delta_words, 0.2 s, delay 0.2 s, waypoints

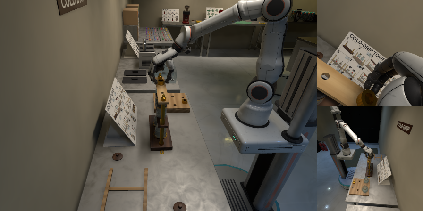R 30 490 1070, 0 100 1, -100 0 -6, 45, tips 22 33 177, 34 100 178, 9 100 178, -14 59 83, -31 58 75. Base. Camera 840, 2 53 85, 100 -3 0

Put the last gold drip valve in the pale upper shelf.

R left 1 up 9 open 11t500494500i500505500m500505500r500499508l500499507 B500500500
